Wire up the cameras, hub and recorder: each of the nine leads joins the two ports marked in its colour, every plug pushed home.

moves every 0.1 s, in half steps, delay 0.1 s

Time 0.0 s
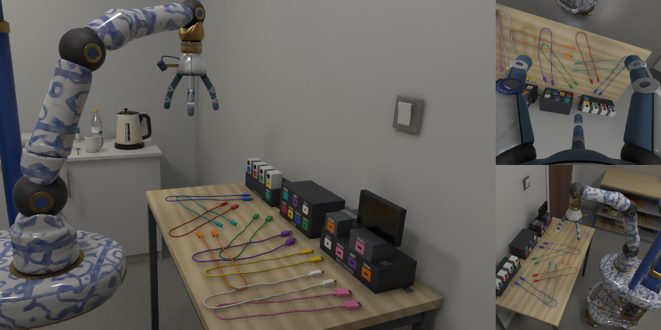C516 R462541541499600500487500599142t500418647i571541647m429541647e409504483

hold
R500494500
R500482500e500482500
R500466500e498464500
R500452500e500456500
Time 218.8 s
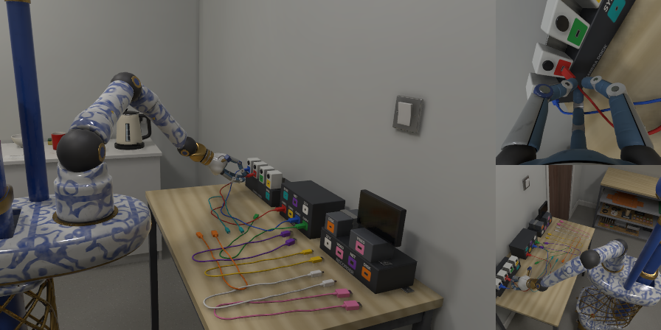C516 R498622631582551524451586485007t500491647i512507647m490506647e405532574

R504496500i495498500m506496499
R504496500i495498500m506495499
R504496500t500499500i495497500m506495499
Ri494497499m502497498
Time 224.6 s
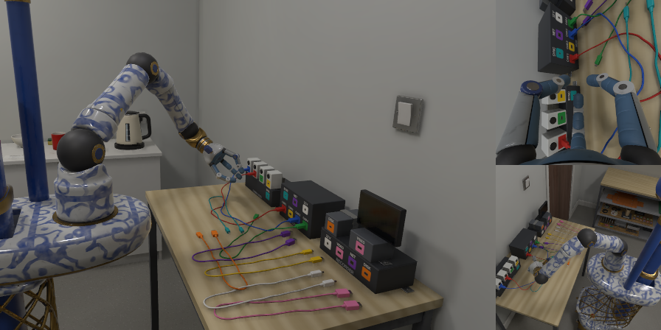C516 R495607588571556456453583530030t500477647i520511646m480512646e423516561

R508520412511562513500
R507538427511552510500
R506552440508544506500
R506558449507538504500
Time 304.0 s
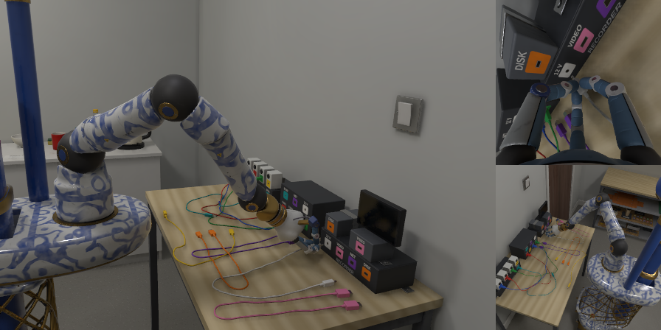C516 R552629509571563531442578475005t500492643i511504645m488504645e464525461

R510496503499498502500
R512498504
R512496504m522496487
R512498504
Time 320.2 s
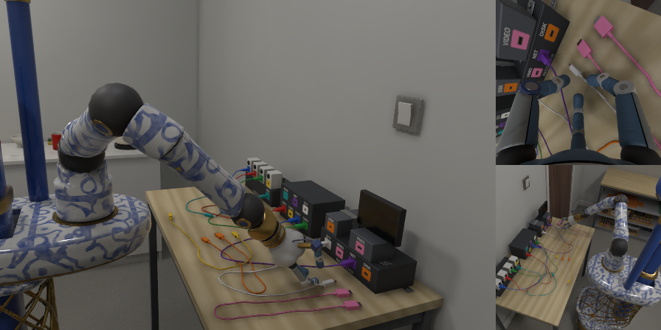C516 R545625467565570529436571471031t500476646i521512646m480512646e443529434

R543520520500492500500
R547526522500492500500e536548505
R533528515500494500500
R514526507
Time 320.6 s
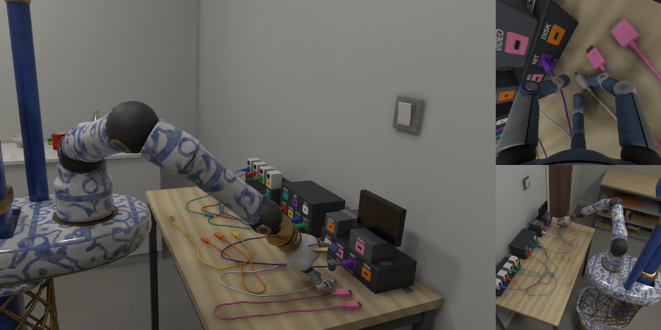C516 R554630471563571533437571468031t500476646i521512646m480512646e449536435

R503518504
R502510501
R500506500
Rm499502501
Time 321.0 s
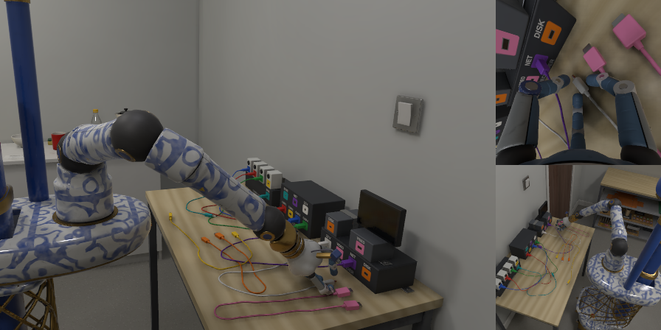C516 R555633472563571533438571467030t500476646i520510646m480510646e452540435

Ri500502501m499503501
hold
Ri500503502m499504502
R501506498500498500500
R501506498500496500500t500502500i498502501m501502501
R501508498t500508500i494498500m507499500
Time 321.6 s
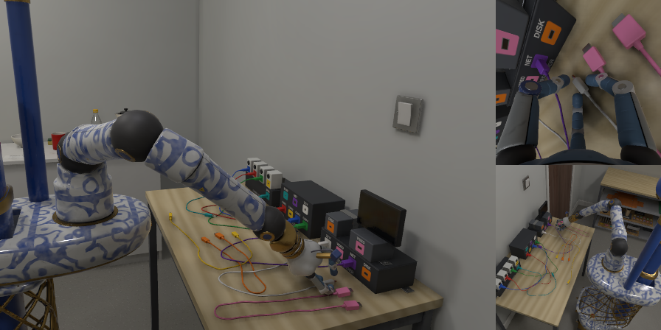C516 R555633472563571533438571467029t500476646i520510646m480509646e451541435

Rt500511500i491496500m510497500
R502508501t500502499i497500499m504501499
Rt500506497i490496496m510497496
Rt500512494i483493491m517493491
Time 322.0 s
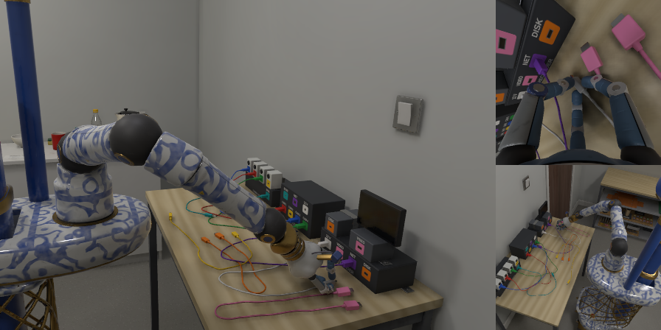C516 R555634471562570534438571466014t500484646i514505645m486505645e451542435

R500504500t500516493i479491489m520491489
hold
hold
R499498502i481493489
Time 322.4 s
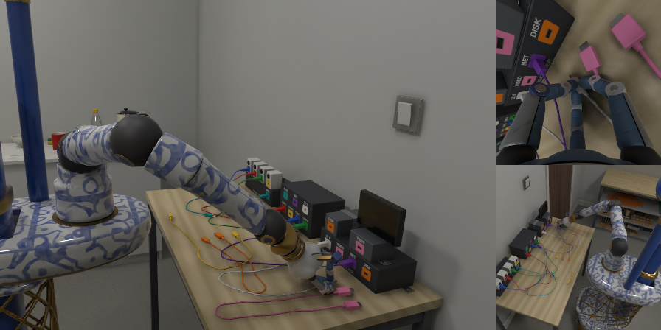C516 R555635471562570534438571466006t500491643i512503645m488503644e451543434

R499492502
R500478500
R500464500m519493489
R500464500
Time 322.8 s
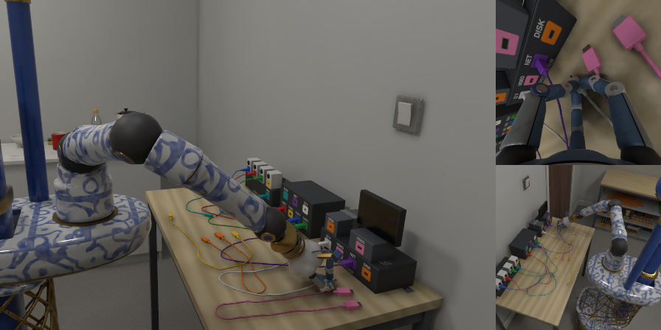C516 R555632471562571534438571466005t500492643i511503645m488503645e451541435

R500470500
R500482500
hold
hold
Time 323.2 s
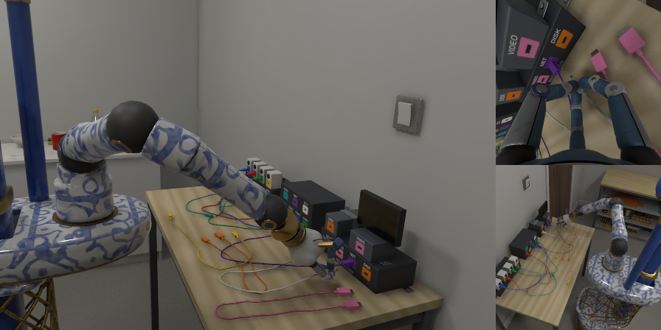C516 R555626472562571534438571466005t500492643i511503645m488503645e450536436

hold
R494494511
R490486524
R480474546501502498500
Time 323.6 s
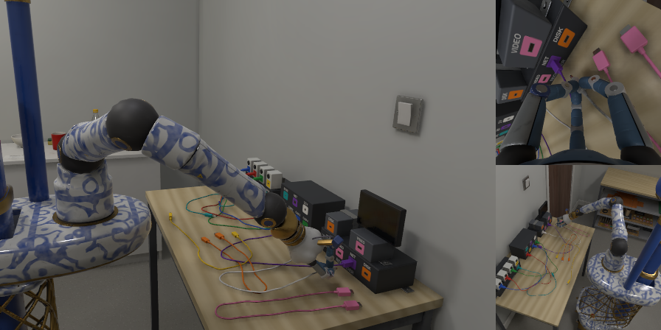C516 R554625473562570534438571466005t500492643i511503645m488503645e449535436

R473466565502504496500
R464468585502506496500
R460474599502506496500
R457478608502506496500
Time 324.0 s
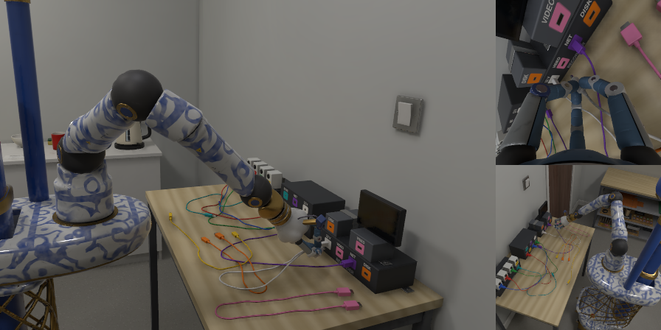C516 R548619489565569533439573469005t500492643i511503645m488503645e450523444

R455482616502506496500e520434601
R453484620502506496500e520440609
R455484616502506496500e514452607
R458484611502506496500e509464599
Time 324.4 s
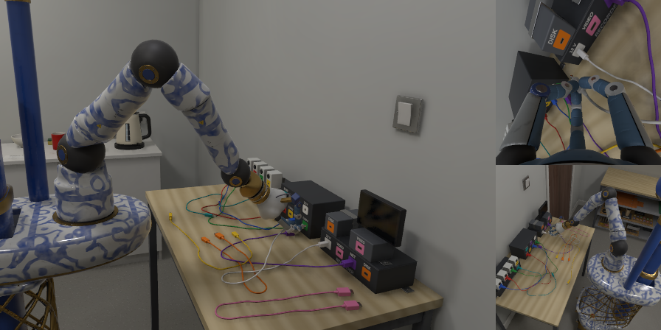C516 R538615514568566531440575473005t500492643i511503645m488503645e453509465

R463486605502506496500e506474591
R484494582502504496500e510492571
R506504562501502498500e518506552
R524510540e522516532
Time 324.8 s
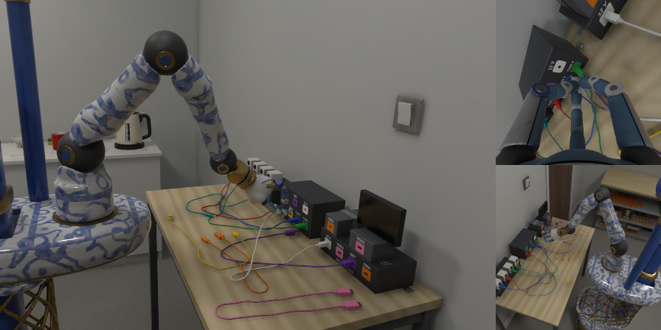C516 R532613534571564529441577476005t500492643i511503645m488503645e455503484

R533512524e523520517
R528508512
R517504507
R508500502
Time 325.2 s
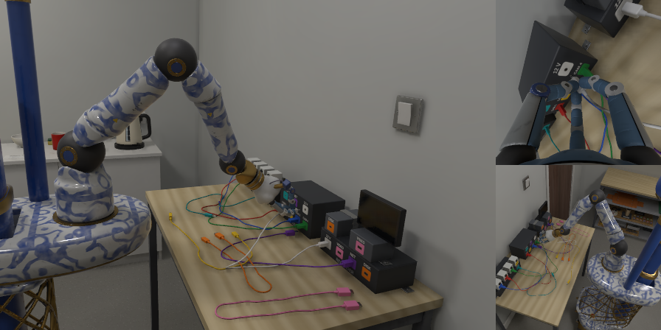C516 R538616539571564529440577476005t500492643i511503645m488503645e460507489

hold
R502500501
hold
hold
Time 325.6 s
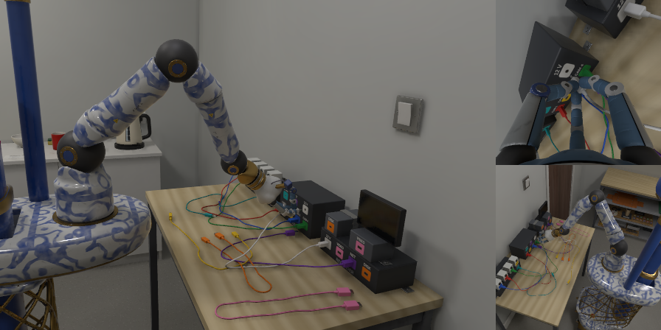C516 R538616540571564529440577476005t500492643i511503645m488503645e460507489

hold
R502500501
R507500504
R511500506498498499500
R511500506
R512500504
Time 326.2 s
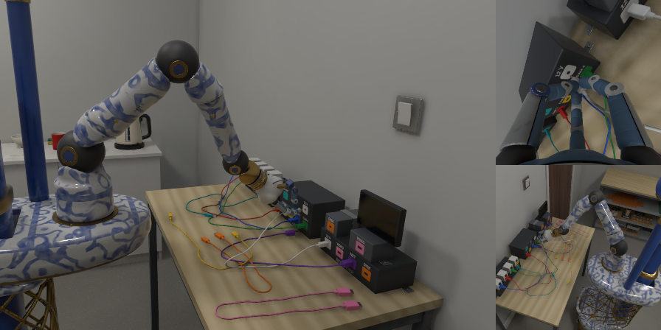C516 R540616540571564529441577475005t500492643i511503645m488503645e461508490

R512500504
R509498505
R509498505
R512498504
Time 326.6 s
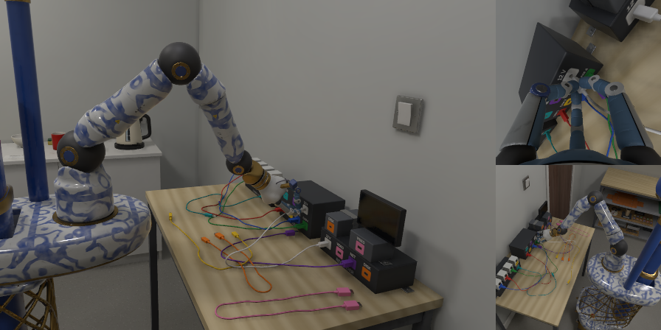C516 R542616541571564529441577475005t500493642i511503645m488503645e462509491

R512500504
R509500505t500506497
Ri481492488
hold
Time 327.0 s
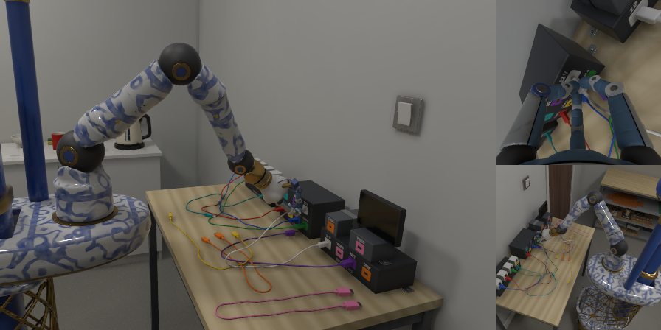C516 R543616542571564529441576475005t500493642i511504645m488504645e462509491

hold
R510500503t500512493i473487481m526487482
R513500505t500513491i471486478m528486479
R517500507501500498500t500513491
R519502507
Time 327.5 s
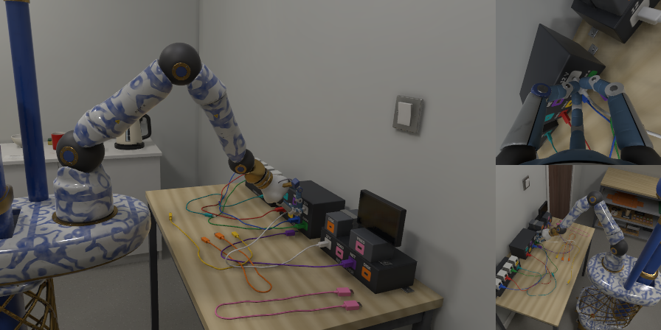C516 R544615542571564529441577475004t500494642i511503645m489503645e462509491

Rm529486478
Rt500511493
Ri471486477
hold
hold
R512502506
hold
Rt500512492i472486478m528486479
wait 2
R505502503t500506496i484492491m515492491
R499500502t500500501i499500500m501500500
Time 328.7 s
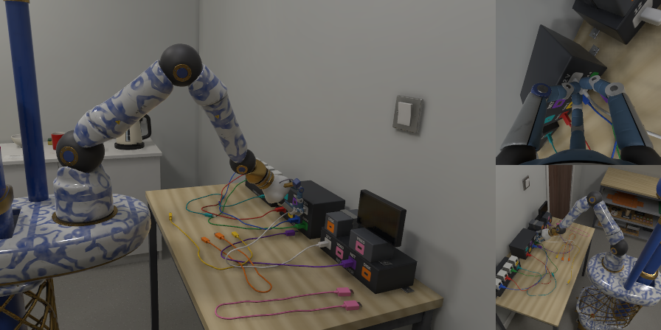C516 R544616542571564529441577475003t500495641i511504645m489504645e463510491

R499500502t500499500i500501500m499501500
R499500502t500498500i501501500m499501500
R500500500t500498499i501501499m499501499
R498500499t500497500i501501499m498501500
R496500500t500491503i505504500m495504501
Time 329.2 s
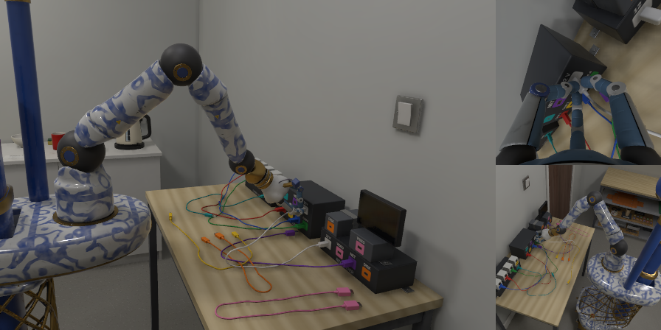C516 R544615542571564529441577475008t500493641i514505646m487505645e463510491

R494498499t500490504i506506501m495505501
R488494496t500490504i504505501
R484488492t500493503i502503501m498503501
R479474489
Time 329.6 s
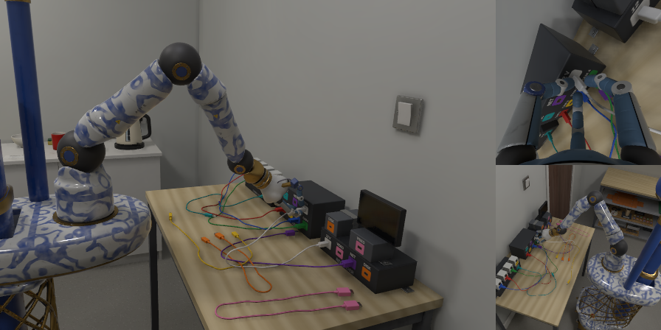C516 R542615542571564530441577475023t500483645i519510646m482509646e462509490

R474468489t500495501i502501501m498502501
R472476488
R470492484t500496500i502501500m498501500
R468502463501502503500t500496500i503502500m497502500
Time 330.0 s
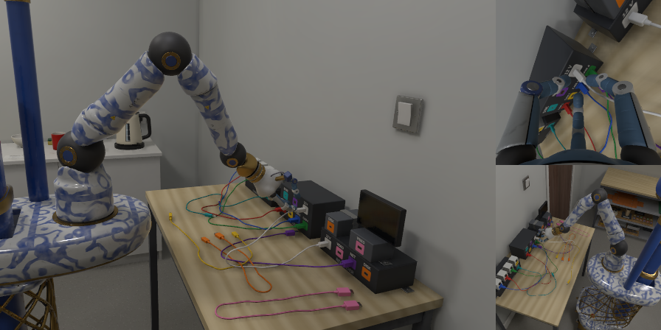C516 R536609539571564530441577475030t500477646i520511647m480511647e455503488

R470504437501504503500
R488506406498506504500
R511508384497508505500
R526510372497508505500
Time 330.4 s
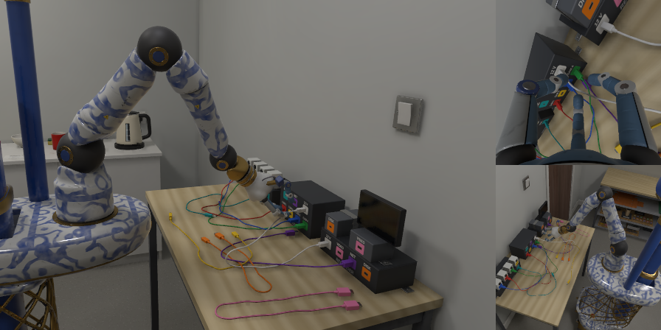C516 R532610526571565527440576477036t500474646i523513647m478513647e452501480

R533508368500508504500
R536508366500508504500
R535508367498508504500
R535510367498510504500
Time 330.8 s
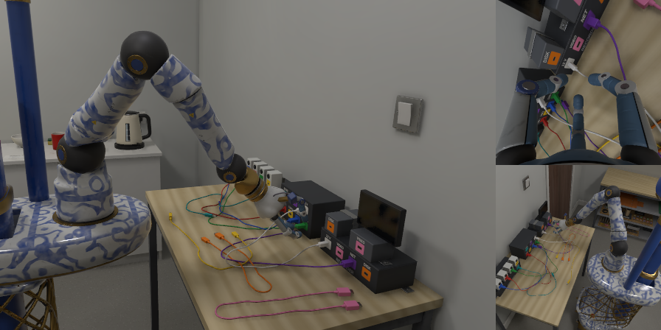C516 R539612497570567523436574480037t500473646i523513647m477513647e448506462

R534510366498510504500
R531514381498508504500
R528522399498508504500
R519538433
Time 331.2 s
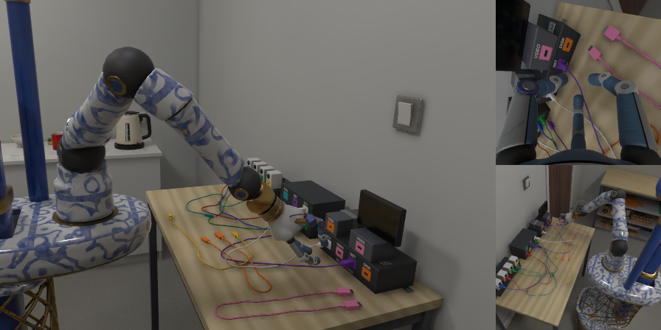C516 R548615466569570517432571484037t500473646i523513647m477513647e445516445

R510548464
R504540484500502500500
R500528496
R499514502
